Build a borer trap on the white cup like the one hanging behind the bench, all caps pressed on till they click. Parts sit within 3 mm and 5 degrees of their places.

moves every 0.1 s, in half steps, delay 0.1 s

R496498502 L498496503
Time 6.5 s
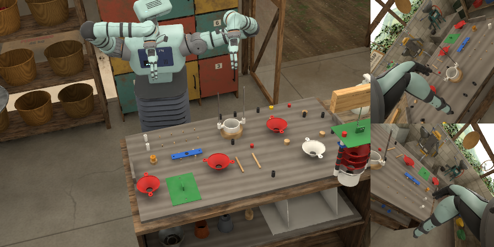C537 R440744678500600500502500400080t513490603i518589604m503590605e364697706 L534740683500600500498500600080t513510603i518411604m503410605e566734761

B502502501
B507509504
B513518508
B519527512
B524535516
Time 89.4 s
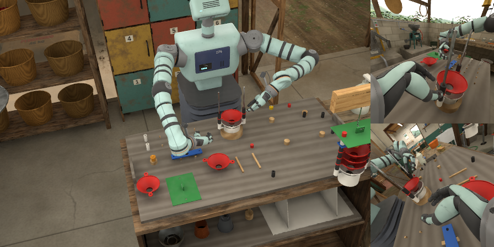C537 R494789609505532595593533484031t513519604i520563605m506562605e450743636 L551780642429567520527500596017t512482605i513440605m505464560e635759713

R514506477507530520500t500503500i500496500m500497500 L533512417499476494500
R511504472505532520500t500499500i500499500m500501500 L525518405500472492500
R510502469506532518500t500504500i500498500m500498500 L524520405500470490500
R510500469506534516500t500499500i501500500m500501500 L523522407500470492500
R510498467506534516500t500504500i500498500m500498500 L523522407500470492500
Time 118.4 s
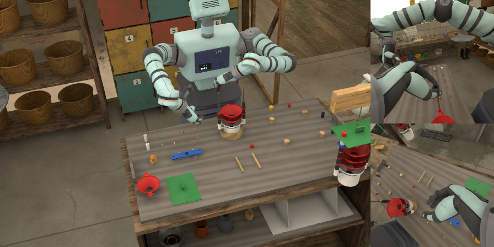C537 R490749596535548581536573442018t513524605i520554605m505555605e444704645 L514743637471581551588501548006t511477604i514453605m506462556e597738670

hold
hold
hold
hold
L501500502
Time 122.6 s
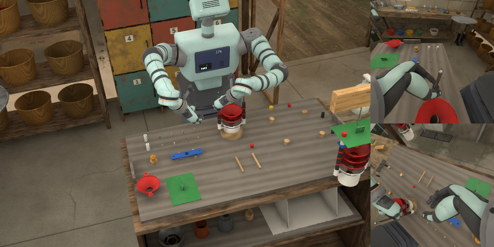C537 R491749596535548581536573442018t513524605i520554605m505555605e444704645 L513769637489571570584469545006t510477604i514453605m506462556e587750668

L501506502
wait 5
L501496504
hold
hold
hold
Le485526501
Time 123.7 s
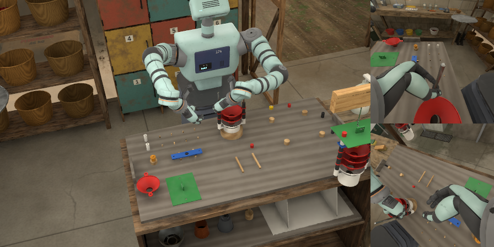C537 R490749596535548581536573442018t513524605i520554605m505555605e444704645 L513773637489571570584469545006t510477604i514453605m506462556e587752668

Le473548502
Le467550502
Rt500499500i500501500m500501500 Lt500495499i501505499e464546503
R494500501500504500500t500497500i500503500m500503500 Lt500498500i500502500e472532503
R483506494500510500500 Lt500501500i500499500
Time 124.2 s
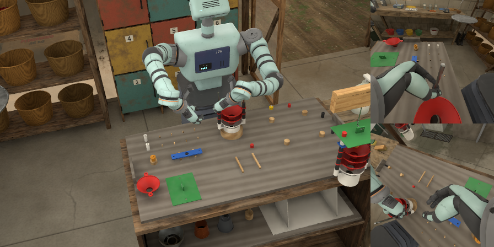C537 R490749596535548581536573442018t513524605i520554605m505555605e444704645 L513773637489571570584469545006t510477604i514453605m506462556e581763669

R471514485498518500500
R458520477499526498500i500501500 L501496502t501502500i500498500
R447526472499532498500 L502496500t501502500i500498500
R442528467499536498500 L502494499t500504500i499496500
R440530467498536500500 L505492495t501506500i499489500m500500502
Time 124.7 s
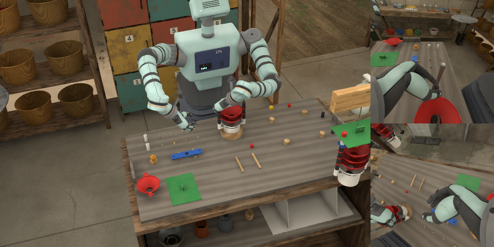C537 R482754590551547572525572435023t513521605i520557605m505557605e437705646 L513773637489571570584469545009t510479605i514451605m506462556e580764669

R440530467498536500500e461526499 L511490488t501503500m500499503
R442530467499538498500e459528500 L516480477t502500500i500492500m500501505
R443530465497538497500 L520466468
R442530467496538499500 L516438475m500501503
R442530469498536500500 L511410490m499500502
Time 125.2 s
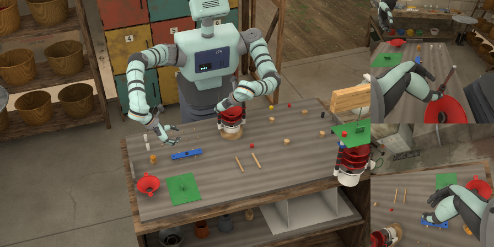C537 R465763578574547549503571429024t513521605i520557605m505557605e427711647 L516769631489571570584469545018t512482605i513440605m506463560e579758667

R444530470499536498500 L508392502
R444532468499538498500 L511388507498496500500m500500501
R444532468499538498500 L534408514498486500500e528450503
R444530468498538500500 L565436522497474497500e566482514
R448530469498538500500 L586464527497468497500e590506526
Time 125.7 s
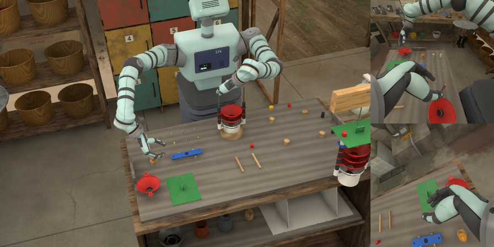C537 R449773567587545520480570432024t513521605i520557605m505557605e421716647 L520743630486572568581469549018t512482605i513440605m505463562e582739665

R450530469496538499500 L593486531496464499500
R448534469497538497500 L593498531495462497500
R449538471499538498500 L589500532495464497500
R449542471499538498500 L587500532497464497500
R451544471499538498500 L589502532497464497500e577514562
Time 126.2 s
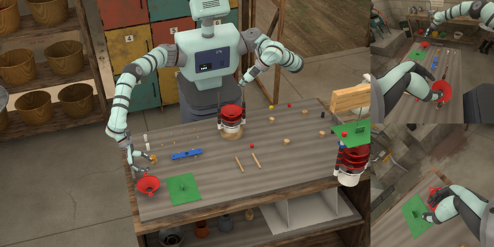C537 R435782558590543491460570441024t513521605i520557605m505557605e418724646 L541739637469575558561470573018t512482605i513440605m505463562e609743677

R455546472498538500500 L591502531495464497500e570514567
R457546473498538500500 L591500531495462497500e565508572
R465542477498534500500 L591500533495464495500e559504576
R470536480498530500500 L589502532497464497500e553502579
R477528484499522498500 L589500532497464497500e548500582
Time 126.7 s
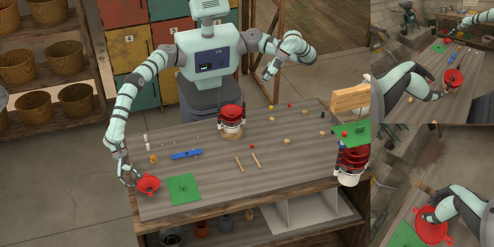C537 R421795548582542460443571458024t513521605i520557605m505557605e420736643 L565739644453579539531473591018t512482605i513440605m505463562e629745697

R484518490498516500500 L589500532495464495500e542498587
R491508496498510500500 L587500532495464495500e535498585
L586498534495464497500e528498587
L586502534495464497500e521498583
L585500531495464495500e515498580
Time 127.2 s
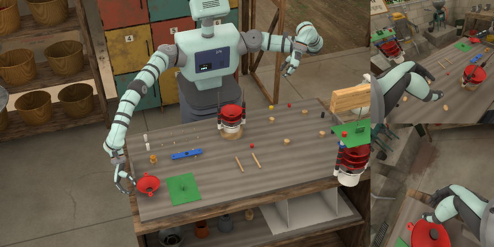C537 R416801544575540447438571466024t513521605i520557605m505557605e421744642 L591740653445582515493478597018t512482605i513440605m505463562e640745722

L583506531497462495500e509502572
L577512529497462497500e505514565
L567526527495464497500e501532556
L558542523495464495500e497546547
L547554520495462495500e493556544
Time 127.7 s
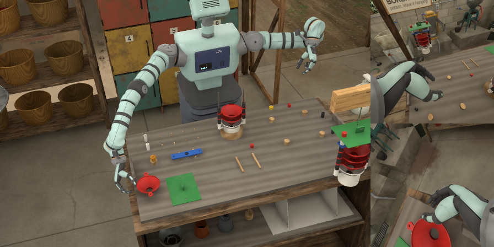C537 R416801544575540447438571466024t513521605i520557605m505557605e421744642 L613744660446584491459483590018t512482605i513440605m505463562e642749742

L539564518495462497500e488566538
L537570517495462497500e484572533
L535570517495462497500e480568532
L533570516495462497500e476564531
L533570516495464495500e472562528
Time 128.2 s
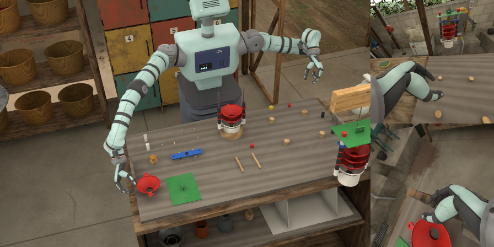C537 R416801544575540447438571466024t513521605i520557605m505557605e421744642 L625761663456584469429489570018t512482605i513440605m505463562e638766753

L533570516497464495500e469562525
L533570516497462497500
L533570516495462497500
L531570516495464495500
L534570514495462495500
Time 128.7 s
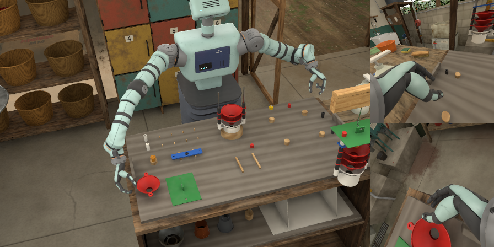C537 R416801544575540447438571466024t513521605i520557605m505557605e422744642 L634779666471584453411494544018t512482605i513440605m505463562e629784761

L534568514495462497500e451558506
L530562514495466497500
L524554512497470497500
L518542509497478497500
L513528507499486498500
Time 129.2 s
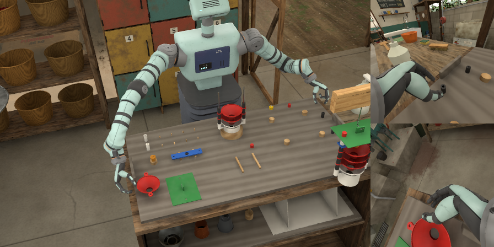C537 R416801544575540447438571466024t513521605i520557605m505557605e422744642 L644800670493582442400499510018t512482605i513440605m505463562e617797764

L507514504500492498500
hold
hold
hold
hold
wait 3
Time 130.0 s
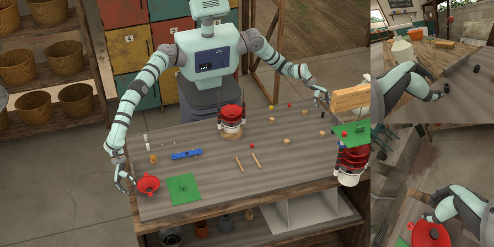C537 R416801544575540447438571466024t513521605i520557605m505557605e422744642 L646804670498581442400500503018t512482605i513440605m505463562e614800764

R506502508
R514508512
R517510515
R518514517
R517514515
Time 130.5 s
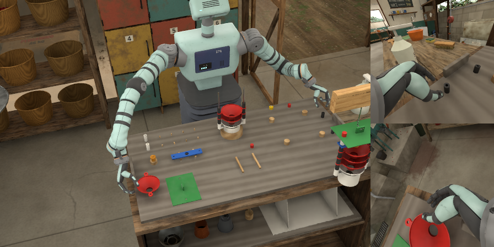C537 R419804546575540447438571466024t513521605i520557605m505557605e421740643 L646804670498581442400500503018t512482605i513440605m505463562e614800764

R516514512e493500502
R512508509
R507504506
R503500505
hold
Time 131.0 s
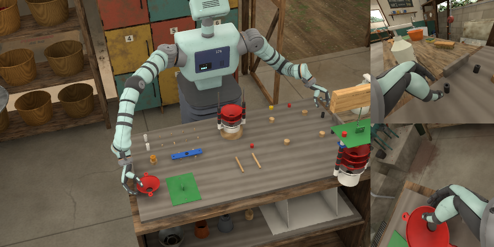C537 R422807548575540447438571466024t513521605i520557605m505557605e419739643 L646804670498581442400500503018t512482605i513440605m505463562e614800764

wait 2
R500496502t500506500i500495500m500495500
R498498501
R498498501t500506500i500495500m500495500
Rt500505500i500495500m500495500
Rt500505500i500495500m500495500
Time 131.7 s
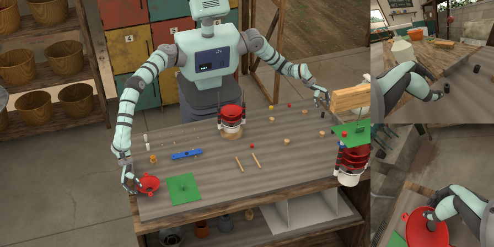C537 R422807548575540447438571466014t513526605i520553605m505553605e419739643 L646804670498581442400500503018t512482605i513440605m505463562e614800764

Rt500505500i500495500m500495500
Rt500505500i500495500m500495500
Rt500506500i500495500m500495500
Ri500494500m500495500
Rt500505498i499497499m500498499
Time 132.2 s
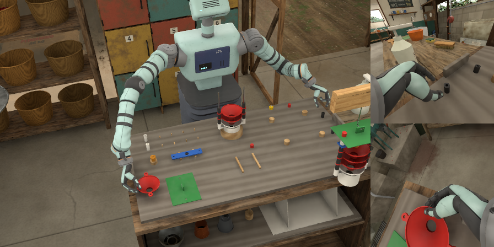C537 R422807548575540447438571466000t513533605i520546606m505546606e419739643 L646804670498581442400500503018t512482605i513440605m505463562e614800764

Rt500509496i498496498m500497497
R501494502t501511495m499496497
R501486502i499496498
R501476504t501509497i499495498m499495498
R504458507500496502500m500495498
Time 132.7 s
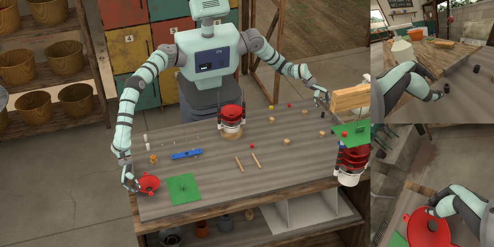C537 R422807548575540447438571466000t513535604i520544605m505545605e419738643 L646804670498581442400500503018t512482605i513440605m505463562e614800764

R512444511501490502500
R526440521504478501500
R538442530504466501500
R543444535505462503500
R543444535505462503500
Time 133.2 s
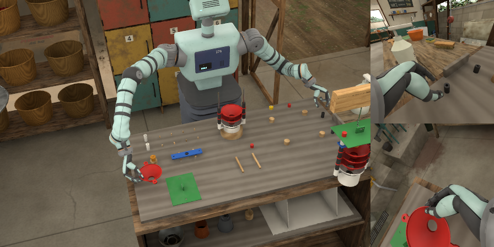C537 R426795551580542457441571460000t513535604i520544605m505544605e418726646 L646804670498581442400500503018t512482605i513440605m505463562e614800764

R545444536505462503500
R545444536506460501500
R545444534506460501500
R545444534503460503500
R547444534503460503500
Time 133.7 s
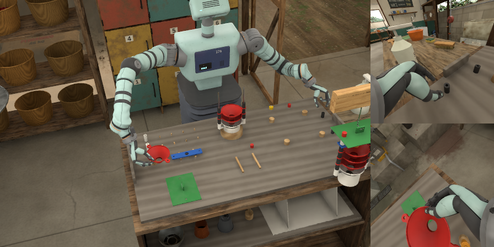C537 R440779562588546493458572444000t513535604i520544605m505544605e418717648 L646804670498581442400500503018t512482605i513440605m505463562e614800764

R549446537506462501500
R554448540504462499500
R557452543501460496500
R562458548499460494500
R567462554500462492500
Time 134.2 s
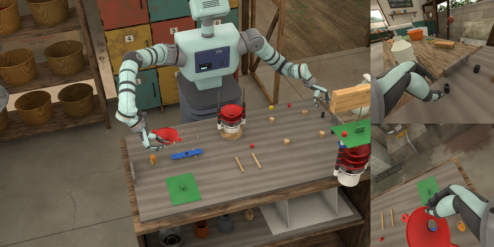C537 R454766573585546526480573434000t513535604i520544605m505544605e421710650 L646804670498581442400500503018t512482605i513440605m505463562e614800764

R569464554498462491500
R569466554498462491500
R569466554499462489500
R571464555499462489500
R570464557499462489500
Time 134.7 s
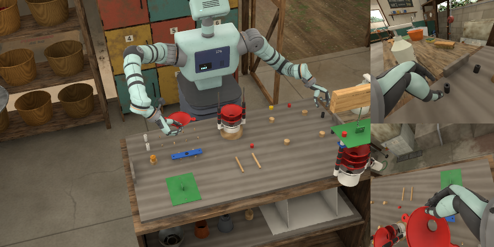C537 R472757588574541554510572431000t513535604i520544605m505544605e423704651 L646804670498581442400500503018t512482605i513440605m505463562e614800764

R570464557499462489500
R571464555498462491500
R569466554498464491500
R569466556499464489500
R569464556499462489500
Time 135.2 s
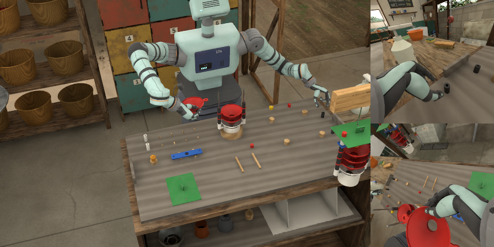C537 R491747603553537576539569439000t513535604i520544605m505544605e429701651 L646804670498581442400500503018t512482605i513440605m505463562e614800764

R572464557498464491500
R574466558500468492500
R578472558500486498500
R581480557499506504500
R576486552500522510500
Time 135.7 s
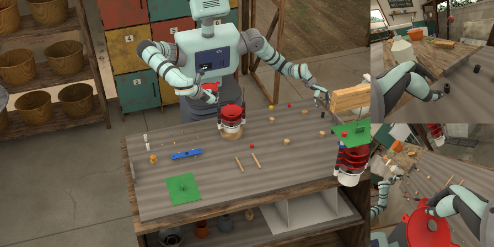C537 R512739619532535588559565452000t513535604i520544605m505544605e439697650 L646804670498581442400500503018t512482605i513440605m505463562e614800764

R569494546501532513500
R564506541499534512500
R557518537499532512500
R534538523500520508500
R511552507499508504500
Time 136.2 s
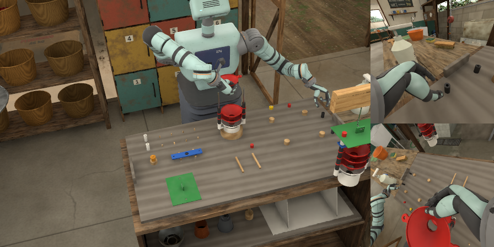C537 R532740631550540577537570440000t513535604i520544605m505544605e447685658 L646804670498581442400500503018t512482605i513440605m505463562e614800764

R498544500
R494526499500500500500
R495510503 L497496503
hold
R499496504
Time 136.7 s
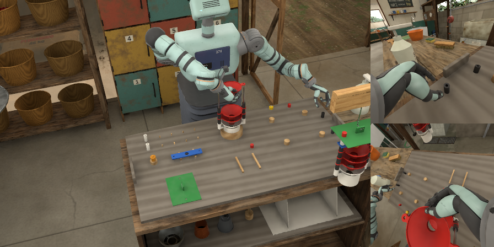C537 R534750631551541575534571438000t513535604i520544605m505544605e449687656 L646804670498581442400500503018t512482605i513440605m505463562e614800764

hold
hold
hold
R494498499
hold
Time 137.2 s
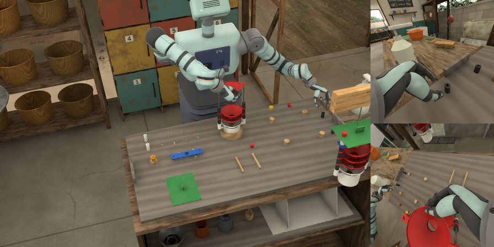C537 R534750632551541575534571438000t513535604i520544605m505544605e449687656 L646804670498581442400500503018t512482605i513440605m505463562e614800764

R496498501
hold
hold
R498500501502504500500 L498502493498498500500
R500504502501508502500 L499508487
R499506504 L498514481
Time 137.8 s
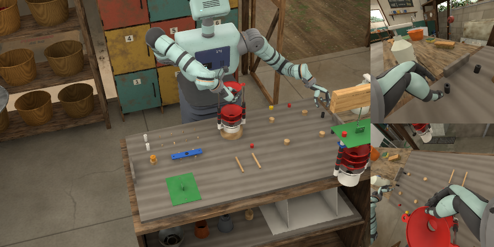C537 R534750631552541575534571438000t513535604i520544605m505544605e449687656 L646804670498581442400500503018t512482605i513440605m505463562e614800764

R499506504 L498518477
R498506501 L497516479
R498508501i500496499 L498512483
R498510501 L497508489
R497510503 L498504493
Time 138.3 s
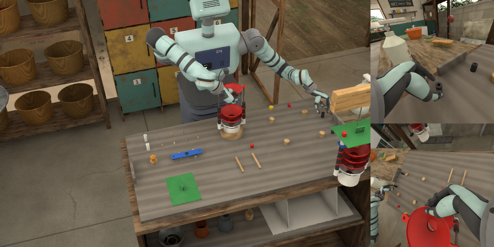C537 R534753631554541574531572438000t513535604i520544605m505544605e449688656 L646809664499581441400500502018t512482605i513440605m505463562e613802759

R497510503 L499500498
R498508501
hold
hold
L498496501
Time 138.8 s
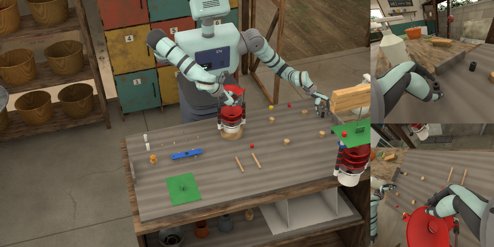C537 R534756631554541574531572438000t513535604i521544606m505543605e450689655 L646811663499581441400500502018t512482605i513440605m505463562e613803759

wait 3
R497498503 L496496501
hold
L496496501
hold
hold
R498492501
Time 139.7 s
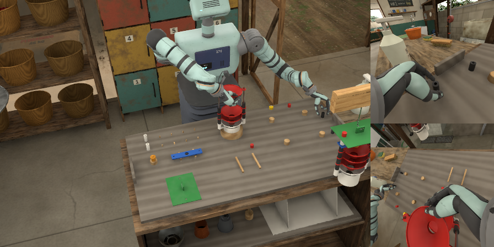C537 R534756631554541574531572438000t513535604i521544606m505543605e450689655 L646810663499581441400500502018t512482605i513440605m505463562e613803758

R498486501
R497482503
R497478503
R498478501
R498480501
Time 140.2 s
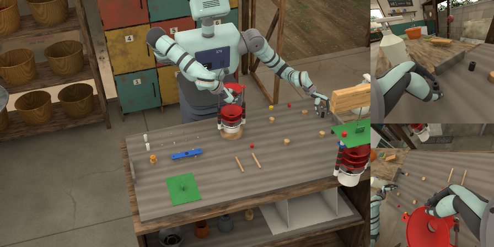C537 R534752632554541574531572438000t513535604i521544606m505544605e449687656 L646810663499581441400500502018t512482605i513440605m505463562e613803758

R498484501
R498488501
hold
hold
Rt502510497i498495498
hold
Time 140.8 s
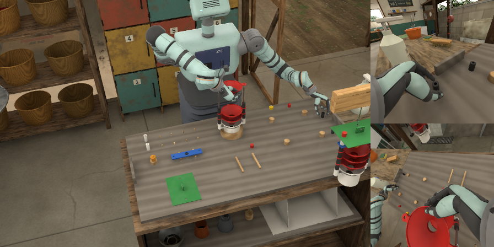C537 R534750632554541574531572438000t513535604i521544606m505544605e449686657 L646810663499581441400500502018t512482605i513440605m505463562e613803758

hold
R496502501501500494500
R496508501500498490500
R496508499
R496508501500500498500
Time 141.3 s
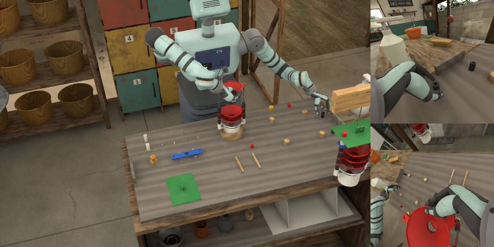C537 R534751632555539574534571438000t513535605i520544605m505544605e448688656 L646811663499581441400500502018t512482605i513440605m505463562e613803758

R497508503
R499508504
R500510502
R498512501
R496510501
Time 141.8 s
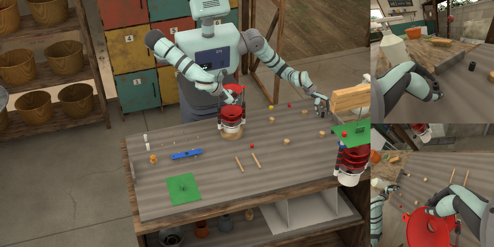C537 R534754631555538574535571438000t513535605i520544605m505544605e448689654 L646810663499581441400500502018t512482605i513440605m505463562e613803758

R496506501
R498502501e508500500
hold
hold
hold
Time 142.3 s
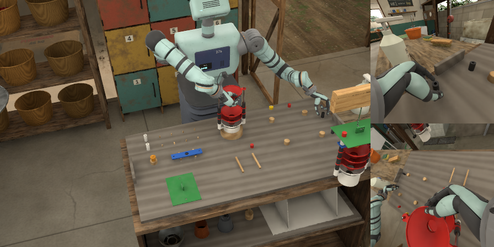C537 R534756631555538574535571438000t513535605i520544605m505544605e449690654 L646811663499581441400500502018t512482605i513440605m505463562e613803758

R497510503t501510496m500497499
R497524503
R498542501
R498556501e517524482
R498560501e519526480
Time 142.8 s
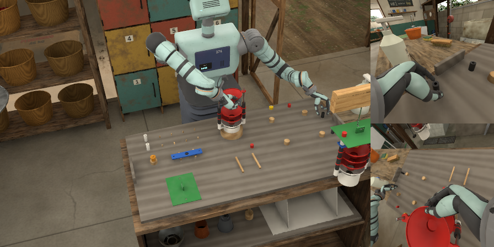C537 R534762631555538574535571438000t513535604i520544605m506544606e449692652 L646810663499581441400500502018t512482605i513440605m505463562e613803758

R498552501
R497536503
R495520503t501509497m499495498
R495508503
hold
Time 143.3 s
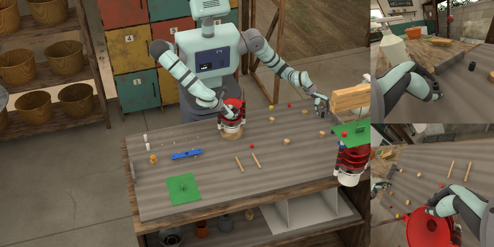C537 R534774631555538575535571438000t513535604i520544605m506544606e452698648 L646810663499581441400500502018t512482605i513440605m505463562e613803758

hold
R498496501
Rt501507498i499496499m500497499 Lt501497500i500502500
R498498501t500502499i500499499m500499499 Lt501491500i500507500
Rt500499500i500501500m500501500 Lt500489500i500511500
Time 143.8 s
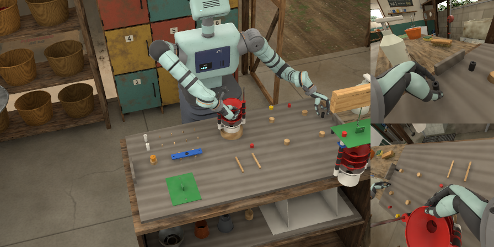C537 R534775632555538574535571438000t513535605i520544605m505544606e452698648 L646811663499581441400500502018t512482605i513440605m505463562e613803758

Rt500499500 Lt500498499i500503500
R498494501t500498500i500502500m500502500 Lt500494499i500505499m500500498
R498492500t500498500i500503500m500503500 Lt500498499i500502499m499500500
R500492498t500495500i500506500m500506500 Lt501494499i501506499m500500499
R501490494t500492500i500509500m500509500 Lt500496499i501504499m500500498
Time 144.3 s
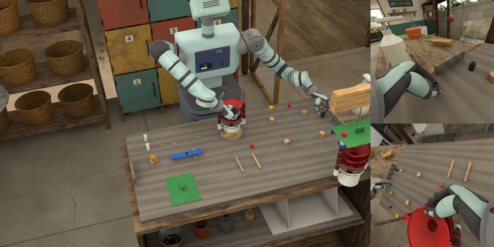C537 R534774631555538574535571438001t513532605i520546605m505546606e452698648 L646810663499581441400500502005t513473604i513448605m505463561e613803758

R502484490i500507500 Lm500500497
R502470482500498500500m500504500 Lt500496499i500504499
R498458477500496500500 Lm500500497
R470448478500488500500
R442438484500482498500 L498494501m500500498
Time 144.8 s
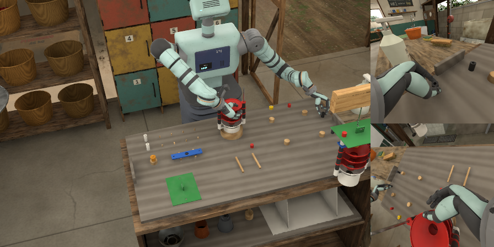C537 R535768627554538575535571439017t513525605i520555605m505555606e453697649 L646811663499581441400500502004t513473604i513448605m505463558e613803758

R429434489500480498500 L498486501
R426436490500478500500 L496474501t501495499m500500499e510494494
R428438490500478500500 L490460500498504500500e515490491
R429440489500478500500 L480448497500510500500e517488488
R429440489500478500500 L460446494500522500500e520484493
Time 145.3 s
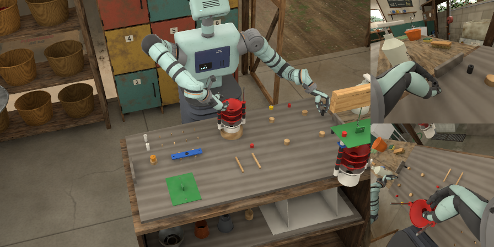C537 R517752623539538584546570446018t513524605i520555605m505555606e443693652 L645806663498580441400500503004t513473604i513448605m505463556e614802758

R426438490500478500500 L444446492500532500500
R424442491500476500500 L436448490500538500500
R424446491500478500500 L434448490500538500500
R430456491502480500500 L433448489500538500500
R438466491502482500500 L433448489500540500500
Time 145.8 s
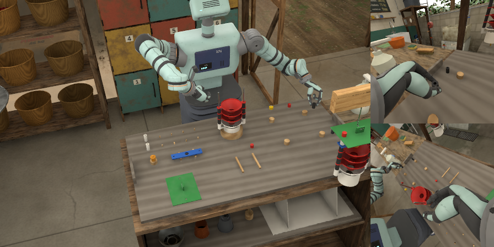C537 R496737620522539590556570456018t513524605i520555605m505555606e436693654 L630792660482581444405500531004t513472604i513448605m505463556e620796756

R454478493500488500500 L435448488500540502500
R470486497500492500500 L435450488500538502500
R485490502 L435448488500538502500
L435448488500540500500
L434448490500540500500t499496499i501505499e523466456
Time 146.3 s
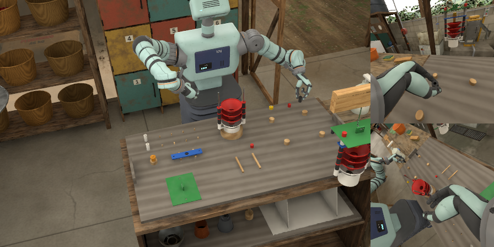C537 R485731618513538591560570462018t513524605i520555605m505555606e434695653 L612779657463581454422500563004t513472604i513448605m505463556e629787750

L433448488500538502500e520468451
R498498501e499510494 L433448488500538502500e519464447
L433448488500538502500e516464444
L431448487500538502500e511464441
L431448487498540501500e504464435
